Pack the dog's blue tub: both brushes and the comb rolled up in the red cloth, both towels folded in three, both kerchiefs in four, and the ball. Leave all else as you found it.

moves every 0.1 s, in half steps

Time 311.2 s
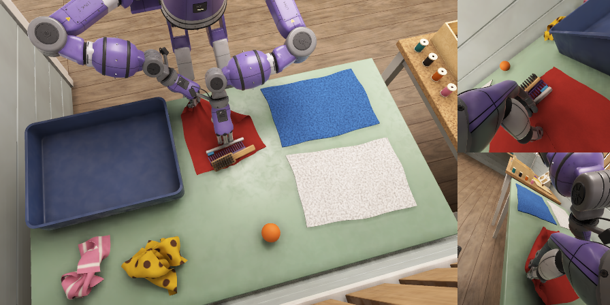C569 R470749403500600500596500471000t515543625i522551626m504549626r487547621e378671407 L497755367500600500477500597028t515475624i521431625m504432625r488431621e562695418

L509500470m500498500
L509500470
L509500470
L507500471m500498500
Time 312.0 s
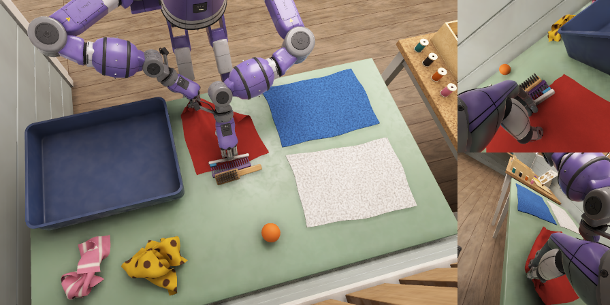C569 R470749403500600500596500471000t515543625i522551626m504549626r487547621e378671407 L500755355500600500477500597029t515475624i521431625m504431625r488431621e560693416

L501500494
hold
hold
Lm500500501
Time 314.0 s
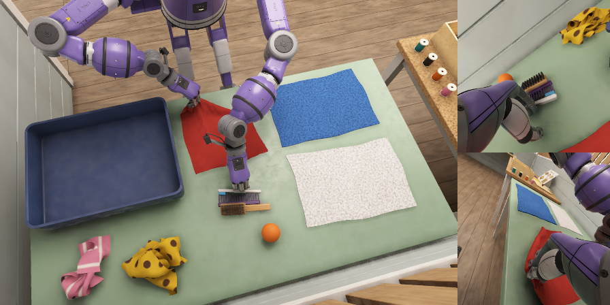C569 R470749403500600500596500471000t515543625i522551626m504549626r487547621e378671407 L509756325500600500477500597029t515475624i521431625m504430625r488431621e545691411

hold
hold
hold
Lm499500500
L499492498
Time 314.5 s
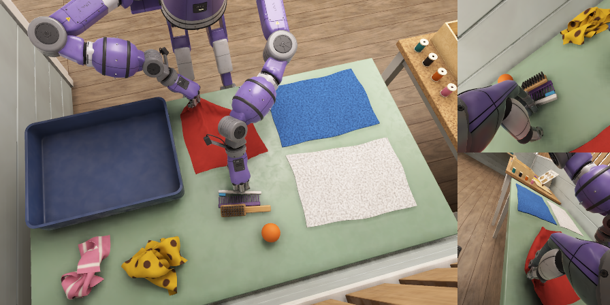C569 R470749403500600500596500471000t515543625i522551626m504549626r487547621e378671407 L509756324500600500477500597030t515475624i521431625m504430625r488431621e545691410

L501476497
L504472488m500501500
L506484474m501501500
L507496464
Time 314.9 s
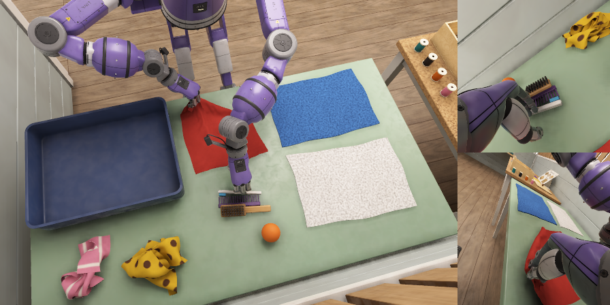C569 R470749403500600500596500471000t515543625i522551626m504549626r487547621e378671407 L510752322500600500477500597029t515475624i521431625m504431625r488431621e543689410

L508498461
L506504469
L504514485
L500518500
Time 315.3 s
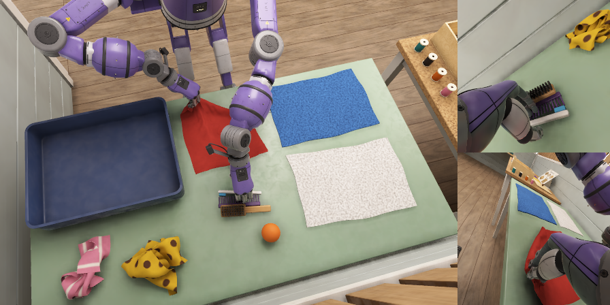C569 R470749403500600500596500471000t515543625i522551626m504549626r487547621e378671407 L511753316500600501477499597029t515475624i521431625m504431625r488431621e533689408

L498512508
L497506517
L496504522
L495502525e537498504
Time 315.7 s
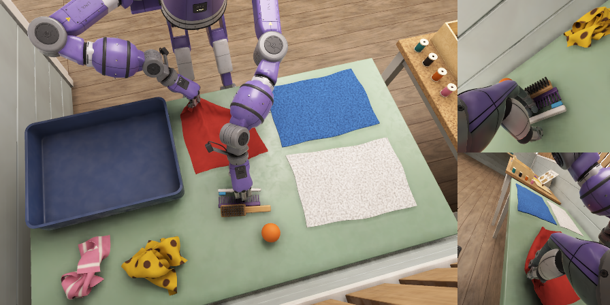C569 R470749403500600500596500471000t515543625i522551626m504549626r487547621e378671407 L511755319500600500477500597029t515475624i521431625m504431625r488431621e538691409

L494502526e534496504
L494494523e529494504
L497482517
L501470512
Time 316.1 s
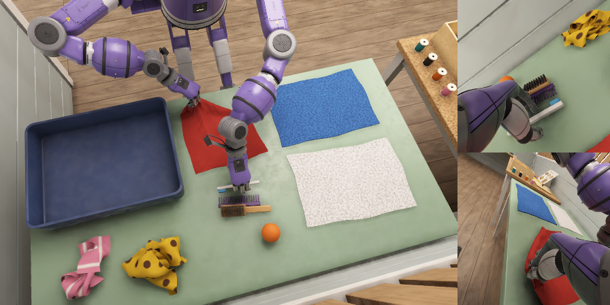C569 R470749403500600500596500471000t515543625i522551626m504549626r487547621e378671407 L510753323500600500477500597029t515475624i521431625m504431625r488431621e545689410

L500462507
L501466502
hold
L500498500
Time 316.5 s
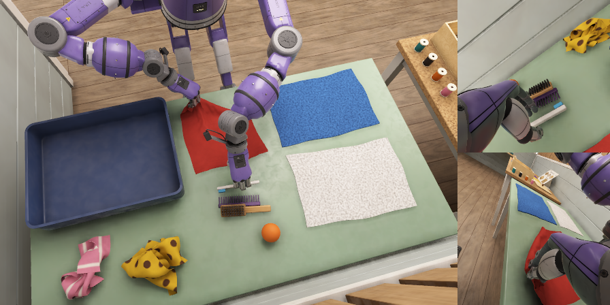C569 R470749403500600500596500471000t515543625i522551626m504549626r487547621e378671407 L510747324500600500477500597029t515475624i521431625m504431625r488431621e547687410

hold
hold
R500504500t504533484i497480491m500490494r500503501 L506494506
R500510500t502512494i499499499m500504498r499513502 L512488511
R502512499t501486499i499516501m501519500r499522501 L515486512
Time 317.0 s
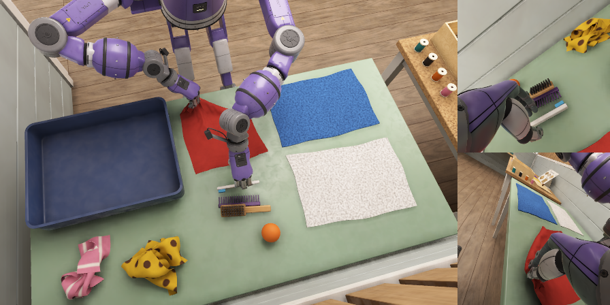C569 R470750403500600500596500471000t514543625i522551626m502550625r487551622e378672407 L511746325500600500477500597029t515475624i521431625m504431625r488431621e550686410

R502510499t501476500i499522501m500524501r499521500 L513486513
R500510500t501473500i499523499m501519500r501511499 L513484513
R498510501t500486500i500512498r501508499 L513484513
R500510500t500497499 L513486513
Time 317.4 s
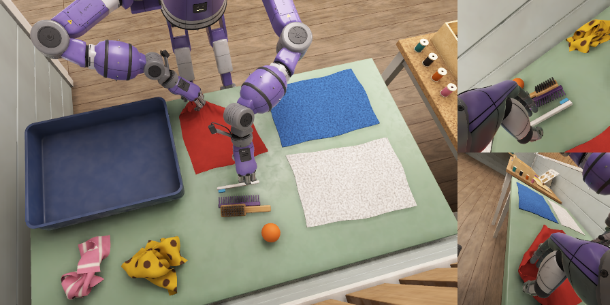C569 R470753403500600500596500471041t515518624i520575626m504574625r487571622e379673406 L514742328500600500477500597029t515475624i521431625m504431625r488431621e555685412

R500510500t500501500i501499500 L512488511
Ri500499500 L507494507
hold
L500500500
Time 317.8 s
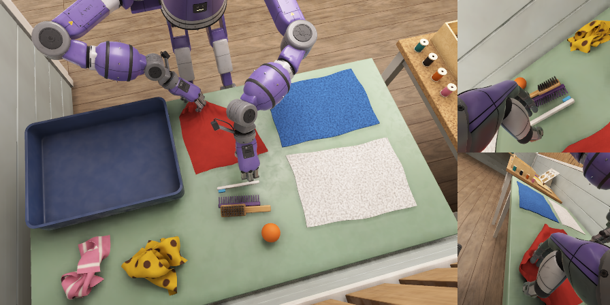C569 R470754403500600500596500471040t515519624i521574625m504575625r487575622e379674406 L516741330500600500477500597029t515475624i521431625m504431625r488431621e558684413

hold
R501496497 L501498502500502500500t500503500i500497500m500497500r500497500
R500474490500504500500 L511496512500514500500
R501450480500508500500 L522496521500526500500r500497500
R504444471498508501500 L528496527500530500500m500499500e554490526
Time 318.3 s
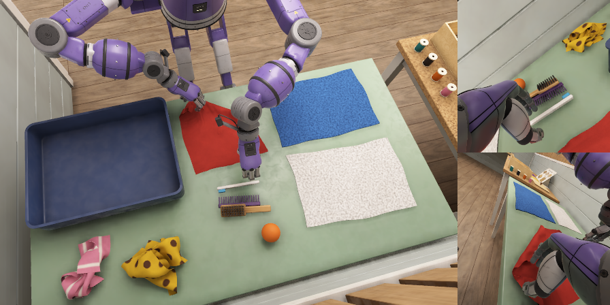C569 R470748401500600500595500468040t515519624i521574625m504575625r487575622e378671407 L518740332500600500487500599035t514478624i521428625m504428625r487428622e563684415

R505448465500508500500 L528496527500532500500
R506464459500506500500 L525496526501532502500
R507476454500506500500 L524498525501530502500
R507488447500506500500e519482485 L523500523500530500500
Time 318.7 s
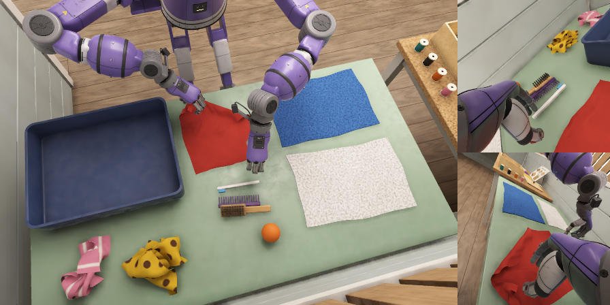C569 R472740392500600500593500464040t515519624i521574625m504575625r487575622e379666406 L524739338500600500511500599035t514478624i521428625m504428625r487427622e573682421

R509496438500508500500e521482481 L524502525500532500500
R512500432500506500500e528484477 L521502524501532502500
R513502426500506500500e529486475 L520504523501530502500
R513502423498506501500 L517504522500528500500
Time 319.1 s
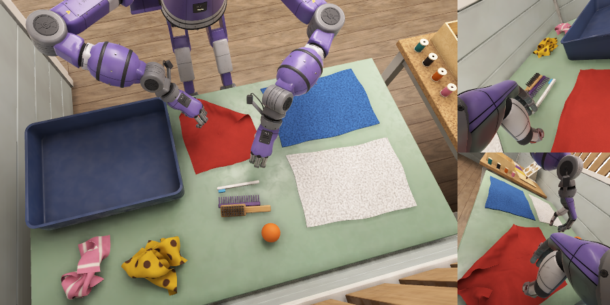C569 R474740377500600500591500459040t515519624i521574625m504575625r487575622e385662401 L528740343500600500534500594035t514478624i521428625m504428625r487427622e580682427

R514502421 L516506520500528500500
R516502419499504498500 L515506519500526500500
R516502419499504498500 L514506517500524500500
R514504421500504500500e541496475 L510506515503522501500
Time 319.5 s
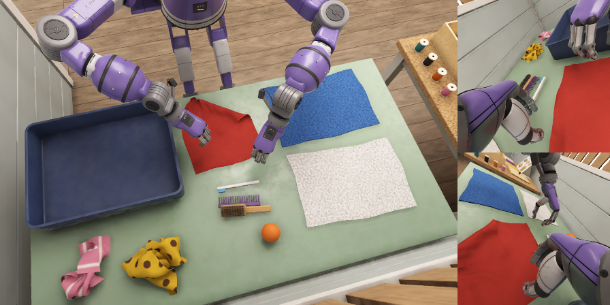C569 R477740360500600500590500457040t515519624i521574625m504575625r487575622e393661395 L532741347500600499552501585035t514478624i521428625m504428625r487427622e584682430

R512504424e542498476 L511506512503520501500
R509502456e523504487 L506504508500512500500
R503500483497502499500
hold
